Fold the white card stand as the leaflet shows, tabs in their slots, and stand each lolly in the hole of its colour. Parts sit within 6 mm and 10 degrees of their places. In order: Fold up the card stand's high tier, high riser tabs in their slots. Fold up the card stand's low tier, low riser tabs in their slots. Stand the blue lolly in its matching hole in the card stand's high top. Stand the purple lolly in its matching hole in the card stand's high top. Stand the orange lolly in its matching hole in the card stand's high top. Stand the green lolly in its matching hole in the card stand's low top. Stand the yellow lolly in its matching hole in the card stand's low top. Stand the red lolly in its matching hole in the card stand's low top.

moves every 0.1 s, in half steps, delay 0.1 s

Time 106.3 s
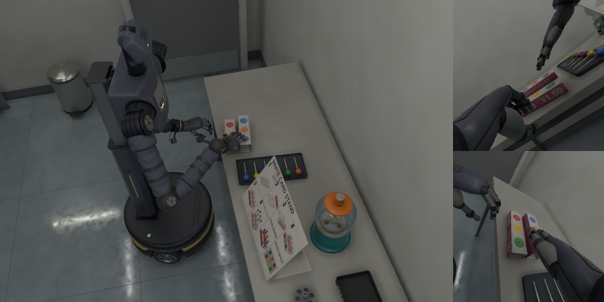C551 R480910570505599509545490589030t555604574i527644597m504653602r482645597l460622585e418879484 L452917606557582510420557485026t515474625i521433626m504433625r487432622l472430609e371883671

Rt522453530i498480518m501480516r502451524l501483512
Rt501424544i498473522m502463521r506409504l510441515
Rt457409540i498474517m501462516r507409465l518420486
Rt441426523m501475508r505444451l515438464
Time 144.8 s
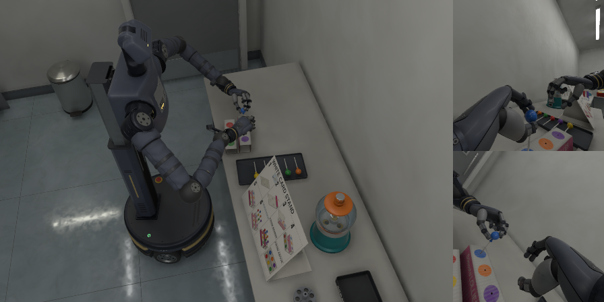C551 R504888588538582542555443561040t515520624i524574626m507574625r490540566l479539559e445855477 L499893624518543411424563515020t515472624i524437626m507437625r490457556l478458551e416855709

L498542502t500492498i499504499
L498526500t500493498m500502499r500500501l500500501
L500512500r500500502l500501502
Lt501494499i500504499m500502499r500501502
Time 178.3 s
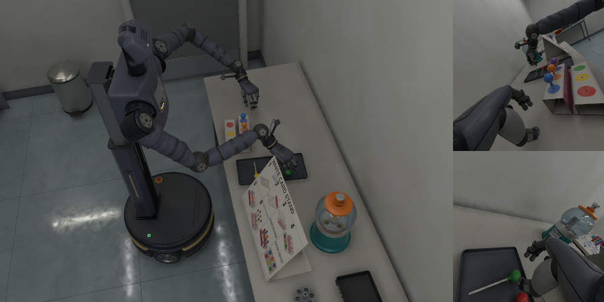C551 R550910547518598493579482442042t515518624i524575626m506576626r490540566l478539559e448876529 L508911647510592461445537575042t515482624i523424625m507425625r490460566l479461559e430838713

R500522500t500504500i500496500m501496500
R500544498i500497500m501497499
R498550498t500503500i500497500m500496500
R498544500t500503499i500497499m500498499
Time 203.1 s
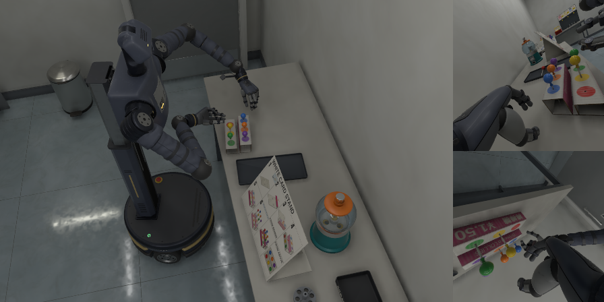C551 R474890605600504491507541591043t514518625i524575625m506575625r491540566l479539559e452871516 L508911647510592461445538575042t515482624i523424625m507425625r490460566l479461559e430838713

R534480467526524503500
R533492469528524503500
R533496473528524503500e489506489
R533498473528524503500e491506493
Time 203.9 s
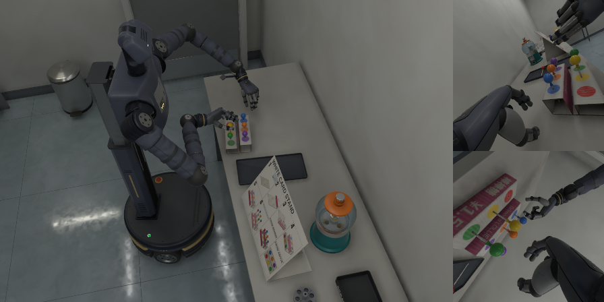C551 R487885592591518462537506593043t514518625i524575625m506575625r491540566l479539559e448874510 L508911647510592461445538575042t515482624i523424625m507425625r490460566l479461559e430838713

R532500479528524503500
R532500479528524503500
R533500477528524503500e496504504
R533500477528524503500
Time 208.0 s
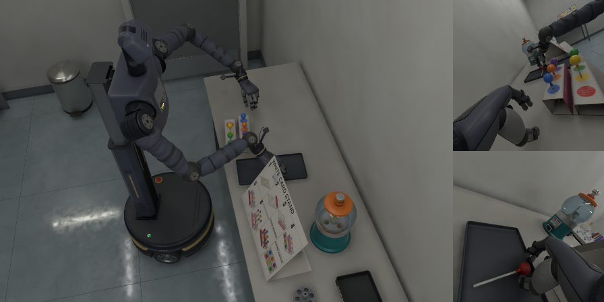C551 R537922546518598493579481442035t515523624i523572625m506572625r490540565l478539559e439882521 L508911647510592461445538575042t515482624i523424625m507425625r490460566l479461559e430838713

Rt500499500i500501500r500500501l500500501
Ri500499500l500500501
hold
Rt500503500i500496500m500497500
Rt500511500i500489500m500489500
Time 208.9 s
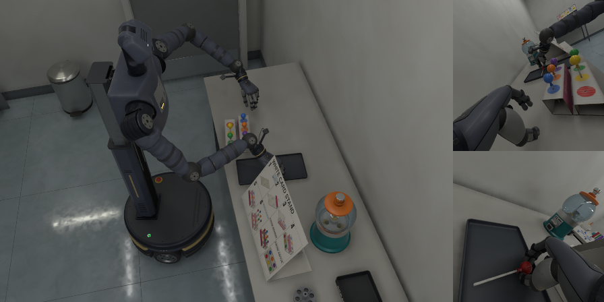C551 R537923546518598493579481442022t515528625i524564626m506565626r490540566l479539560e439882520 L508911647510592461445538575042t515482624i523424625m507425625r490460566l479461559e430838713

Rt502519494i499492497m499492497l501500497
Rt501516495i499491497r500500497
Rt501516495i499489497m500490497r500500497l501501497
Rm500490497
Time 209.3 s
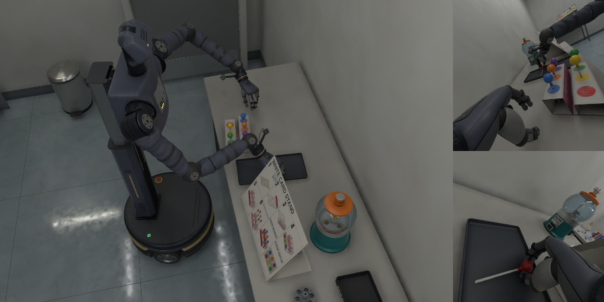C551 R537924546518598493579481442020t516531624i524565625m506566625r490540563l479539557e439882520 L508911647510592461445538575042t515482624i523424625m507425625r490460566l479461559e430838713

R500494500t501517495i498490498r500500497l500500498
R500472500l500500498
R500450498i498491497r500501497l500500498
R500444498
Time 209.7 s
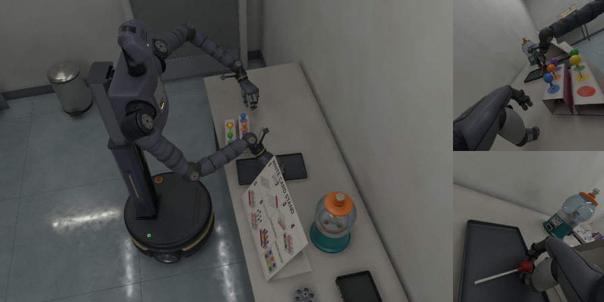C551 R537921546518598493579481442020t515530624i523564625m506565625r490540560l479540554e440882520 L508911647510592461445538575042t515482624i523424625m507425625r490460566l479461559e430838713

R500454500r500501498l500501498
R500474500
Rr500501498
hold
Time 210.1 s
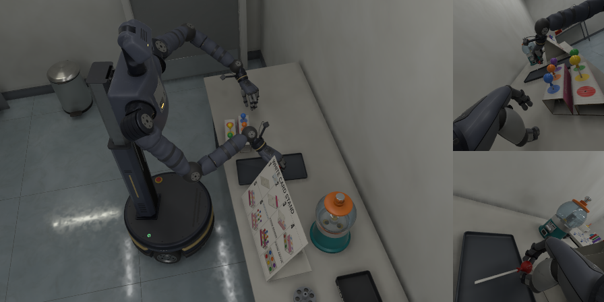C551 R537912546518598493579481442020t515530624i523564625m506565625r490541557l478541552e441881519 L508911647510592461445538575042t515482624i523424625m507425625r490460566l479461559e430838713

hold
R490476517498498500500r499502499l500501499
R478450534498498498500
R469430549498496496500
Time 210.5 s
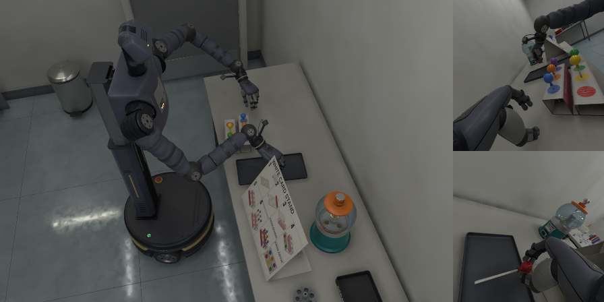C551 R536908548518598493579481442020t515530624i523564625m506565625r490543556l478542551e441881520 L508911647510592461445537575042t515482624i523424625m507425625r490460566l479461559e430838713

R464422557496494496500e510494519
R461420564494492495500e514492524
R459424568493490493500e513494530
R454432576491488491500e509496533
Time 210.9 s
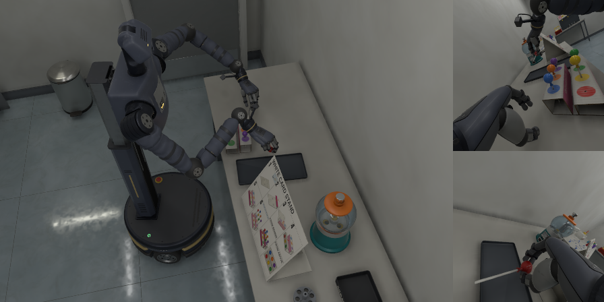C551 R528891561523597491581476447020t515530624i523564625m506565625r490543556l478542551e443880524 L508911647510592461445538575042t515482624i523424625m507425625r490460566l479461559e430838713

R451438579489484489500e507494533
R449446583487480487500e509492529
R447456585484478484500e522484516
R449470583482476482500e525480511
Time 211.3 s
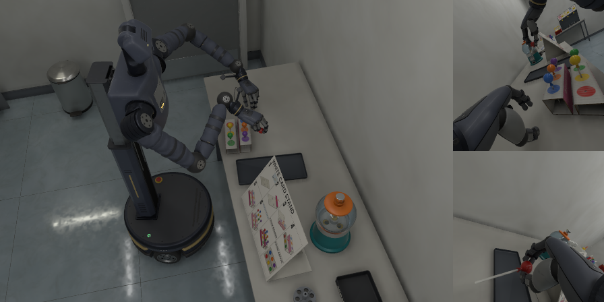C551 R517878579534593486584463461020t515530624i523564625m506565625r490543556l478542551e444879531 L508911647510592461445538575042t515482624i523424625m507425625r490460566l479461559e430838713

R454482578480474482500e527476507
R456492570480474484500e528474505
R459500562479474486500e532470503
R464508557479472486500e532470501
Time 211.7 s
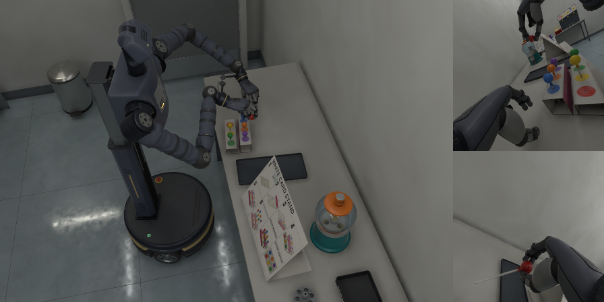C551 R508874593548585480584449481020t515530624i523564625m506565625r490543556l478542551e450874533 L508911647510592461445538575042t515482624i523424625m507425625r490460566l479461559e430838713

R468512551477472488500e520480504
R471514547477472488500e509490507
R471516545479472488500
R474518539479472490500
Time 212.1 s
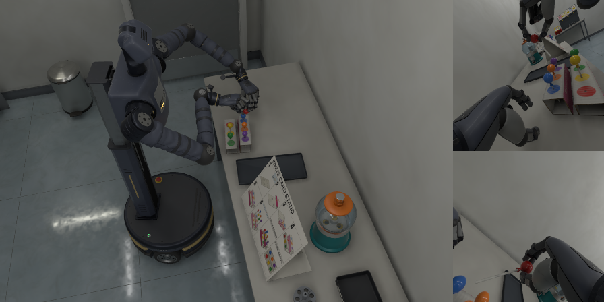C551 R502876605561576477579439508020t515530624i523564625m506565625r490543556l478542551e455869534 L508911647510592461445538575042t515482624i523424625m507425625r490460566l479461559e430838713

R476520536477472490500e484516498
R478520534477472490500e470530497
R478520534479470490500e477524492
R481520532479470490500e481518488
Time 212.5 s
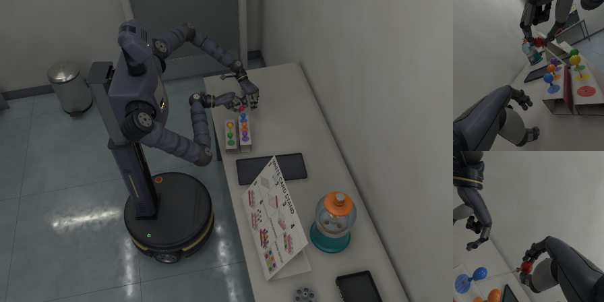C551 R496880615573565480567437538020t515530624i523564625m506565625r490543556l478542551e452872534 L508911647510592461445538575042t515482624i523424625m507425625r490460566l479461559e430838713

R483522528479470490500e487512487
R483520528479470490500
R483518526479470492500
R485518525479470492500
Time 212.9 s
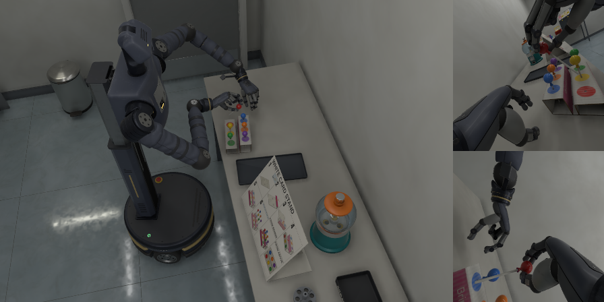C551 R492884622582556487551440562020t515530624i523564625m506565625r490543556l478542551e450874532 L508911647510592461445538575042t515482624i523424625m507425625r490460566l479461559e430838713

R485518525479470492500
R487518525479470492500
R490514523481470492500e526474487
R490514519481470492500e528470487
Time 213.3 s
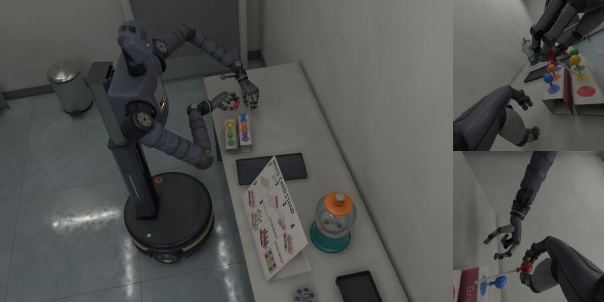C551 R490888627587549498531450581020t515530624i523564625m506565625r490543556l478542551e454871529 L508911647510592461445538575042t515482624i523424625m507425625r490460566l479461559e430838713

R492514517479470492500
R499518510483472494500
R506522503486478497500
R506528499492488497500
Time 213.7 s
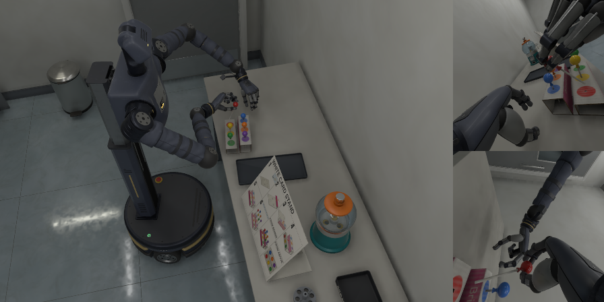C551 R489892631589545510510461592020t515530624i523564625m506565625r490543556l478542551e459865526 L508911647510592461445538575042t515482624i523424625m507425625r490460566l479461559e430838713

R502532500
R500522500500498500500
hold
hold
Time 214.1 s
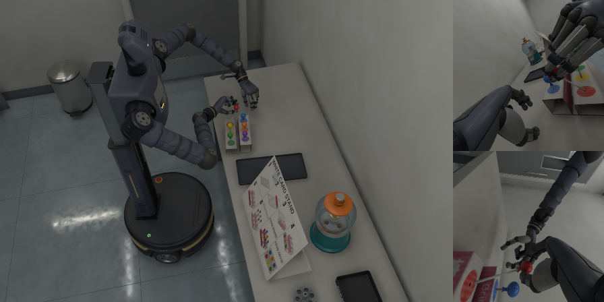C551 R489897631589544512506463593020t515530624i523564625m506565625r490543556l478542551e459865525 L508911647510592461445538575042t515482624i523424625m507425625r490460566l479461559e430838713

hold
hold
hold
R500498500
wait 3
R500502500
R498506500502502500500
R498508500
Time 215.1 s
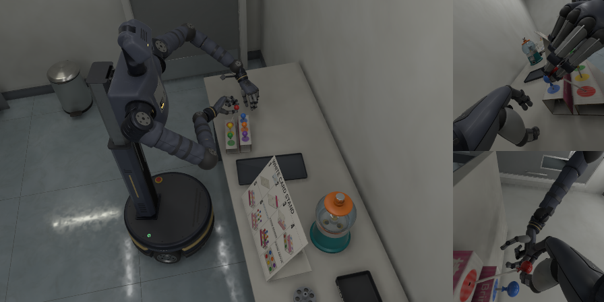C551 R490897631589544512506463593020t515530624i523564625m506565625r490543556l478542551e459865525 L508911647510592461445538575042t515482624i523424625m507425625r490460566l479461559e430838713

R500506500
R498506498
R496504498502500496500
R493502491509500489500e493510493
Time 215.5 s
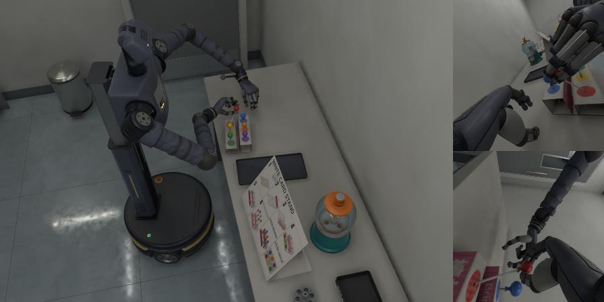C551 R489898631589544512506462592020t515530624i523564625m506565625r490543556l478542551e458866525 L508911647510592461445538575042t515482624i523424625m507425625r490460566l479461559e430838713

R487498487516500482500i499492498m500490496e487516489
R482498484520500478500e479520488
R480498482521500476500
R480500482521500476500
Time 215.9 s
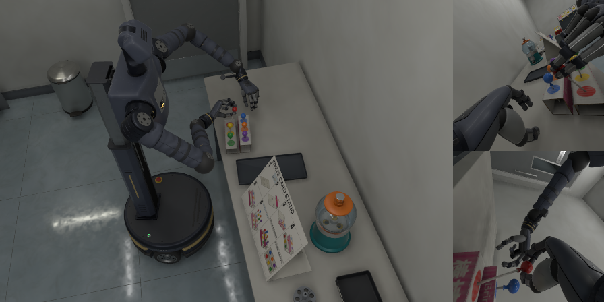C551 R487898629593532516501452588020t515530624i524564625m506565625r490543556l478542551e455869523 L508911647510592461445537575042t515482624i523424625m507425625r490460566l479461559e430838713

R480500482521500476500
R478502482521500476500
R480504482520500478500
R487502489514500485500
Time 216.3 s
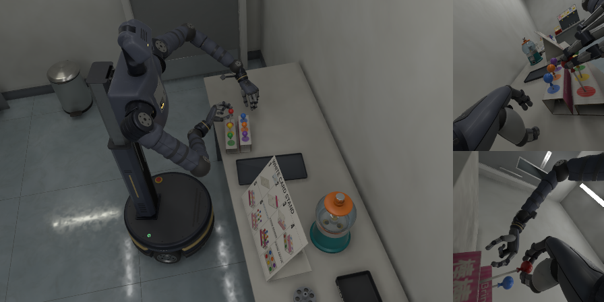C551 R482897624598510520490438578020t515530624i524564625m507565625r490543556l478542551e450874522 L508911647510592461445538575042t515482624i523424625m507425625r490460566l479461559e430838713

hold
hold
hold
R496520498502500498500t502513496i499494498m499493497
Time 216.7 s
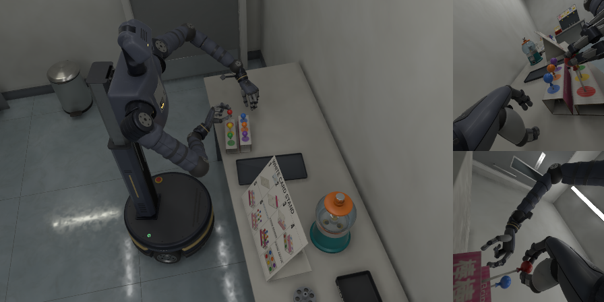C551 R481897623598504520487435575020t515530624i524564625m507565625r490543556l478542551e449875522 L508911647510592461445538575042t515482624i523424625m507425625r490460566l479461559e430838713

R494540495504500496500t501509498i499496499m499494498
R494540495502500496500t501507498i499497499m500495498
R498526498t501506499i499498500m500496499
R500514500t501505499m500497499r500500501l500500501
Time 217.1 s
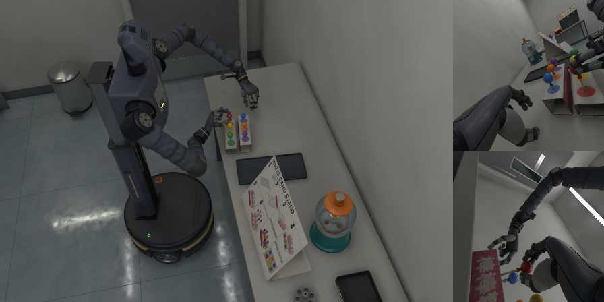C551 R480903623598502520486434574021t515529624i524564625m506565625r490543556l478542551e446877524 L508911647510592461445538575042t515482624i523424625m507425625r490460566l479461559e430838713

R500504500t501504499i500498500r500499501l501499501
R500502500500500500500t501503499i500498499m500497498r500499502l501499502
R500502500r500499502l501499502
Rt501502499i500499499m500498499
Rt500501500i500499500m500499500r500500499l500500499
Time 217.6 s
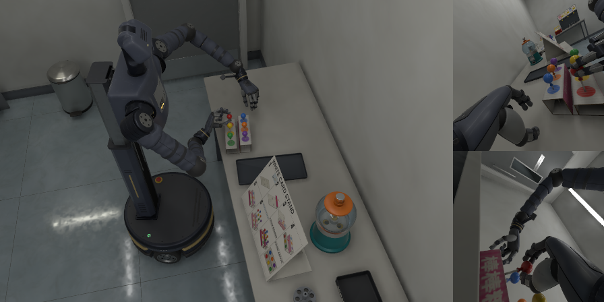C551 R480905623598501520486434574022t515529624i524565625m506566625r490542558l478541553e445878525 L508911647510592461445538575042t515482624i523424625m507425625r490460566l479461559e430838713

Rt500499500i500501500m500501500
Rt500498500i500502500m500502500
Rt500497500i500504500m500503500
Rt500495500i500505500m500504500
Rt500492500i500509500m500508500r500500502l500500502
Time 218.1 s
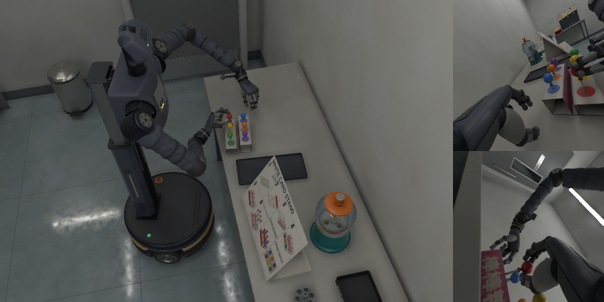C551 R480905623598502520486434574026t515527624i524567625m506569625r490542557l478541552e445878525 L508911647510592461445538575042t515482624i523424625m507425625r490460566l479461559e430838713

Ri500507500m500505500r500499506l501499505
Rt500495500i500504500l500499504
Rr500499503
Rr500500502l500500502
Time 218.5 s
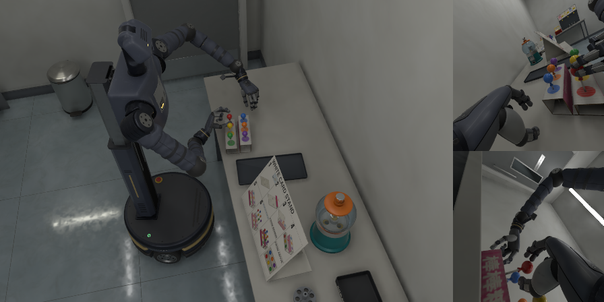C551 R480905623598502520486434574041t515520624i524576625m506575625r490541562l478540556e445878525 L508911647510592461445538575042t515482624i523424625m507425625r490460566l479461559e430838713

R500498502r500500502
hold
Rr500500502l501500502
hold
hold
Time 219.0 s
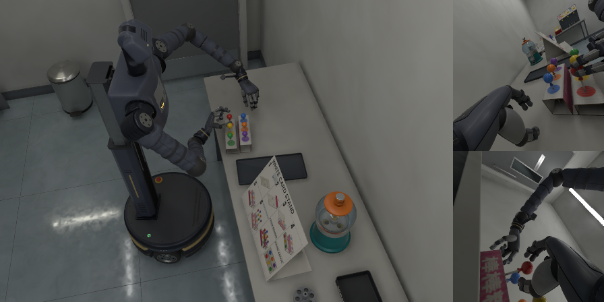C551 R480905623598502520486434574042t515519624i524575625m506575625r490541565l478540558e445878525 L508911647510592461445538575042t515482624i523424625m507425625r490460566l479461559e430838713

R478492496r500499501l500499501
R459478492
R457450491e487508466
R462428494
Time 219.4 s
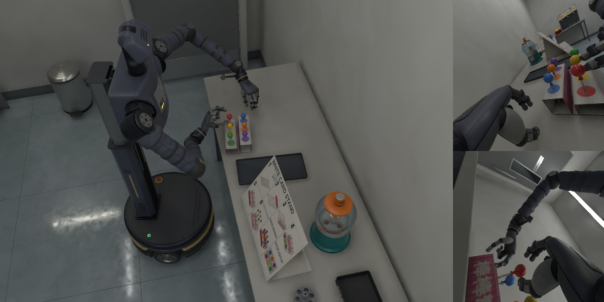C551 R474901622598502520486434574042t515519624i524575625m506575625r490540566l478539560e444878523 L508911647510592461445538575042t515482624i523424625m507425625r490460566l479461559e430838713

R443436506
R420458518
R405480524
R405494526
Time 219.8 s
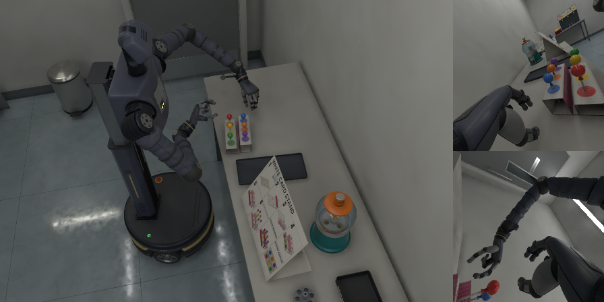C551 R463890623598502520486434574042t515519624i524575625m506575625r490540566l478539560e440881520 L508911647510592461445537575042t515482624i523424625m507425625r490460566l479461559e430838713

R423500520
R448500513e459522512
R473500505e470514501
hold
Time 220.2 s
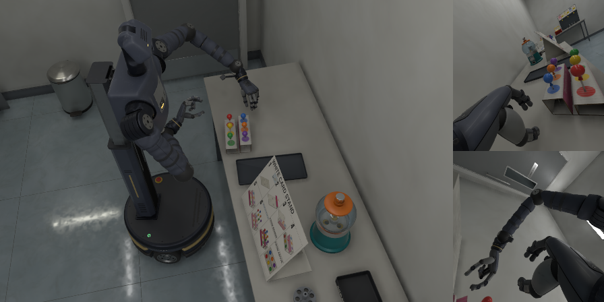C551 R446889628598502520486434574042t515519624i524575625m506575625r490540566l478539560e430887525 L508911647510592461445538575042t515482624i523424625m507425625r490460566l479461559e430838713

hold
hold
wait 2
R500502500
hold
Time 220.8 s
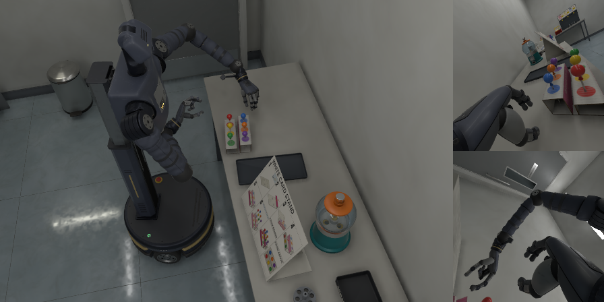C551 R445889628598502520486434574042t515519624i524575625m506575625r490540566l478539560e429888525 L508911647510592461445538575042t515482624i523424625m507425625r490460566l479461559e430838713

hold
hold
L501488528
L504476559
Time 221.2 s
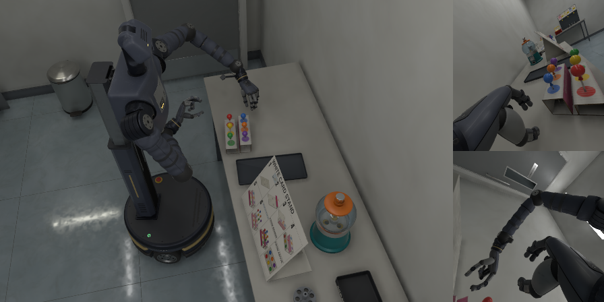C551 R445889628598502520486434574042t515519624i524575625m506575625r490540566l478539560e429888525 L508911648510592461446538575042t515482624i523424625m507425625r490460566l479461559e430838713

L506470579
L505466583
L504472573
L503480551
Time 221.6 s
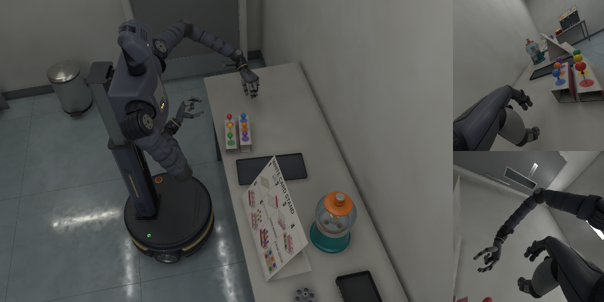C551 R445889628598502520486434574042t515519624i524575625m506575625r490540566l478539560e429888525 L509904665510592461445538575042t515482624i523424625m507425625r490460566l479461559e426833716

L501490524
hold
L500500500
hold
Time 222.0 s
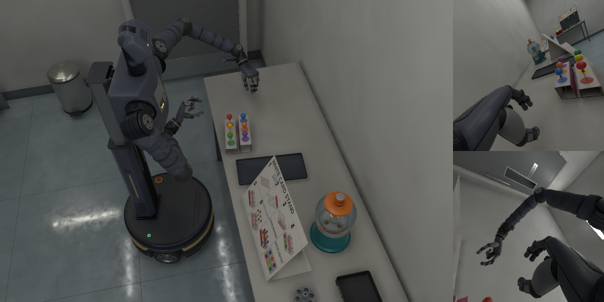C551 R445889628598502520486434574042t515519624i524575625m506575625r490540566l478539560e429888525 L510902670510592461445538575042t515482624i523424625m507425625r490460566l479461559e425832716

hold
hold
hold
hold
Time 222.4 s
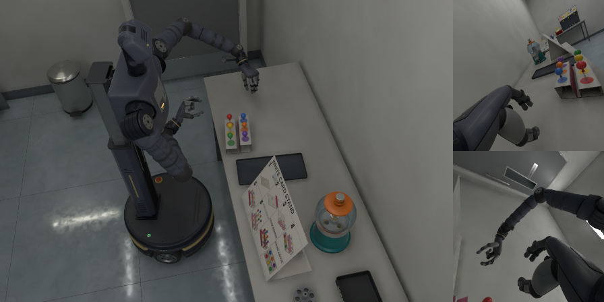C551 R445889628598502520486434574042t515519624i524575625m506575625r490540566l478539560e429888525 L510902670510592461445538575042t515482624i523424625m507425625r490460566l479461559e425832716

hold
hold
hold
hold
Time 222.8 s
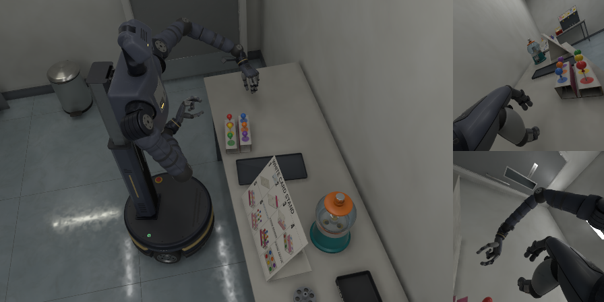C551 R445889628598502520486434574042t515519624i524575625m506575625r490540566l478539560e429888525 L510902670510592461445538575042t515482624i523424625m507425625r490460566l479461559e425832716

done
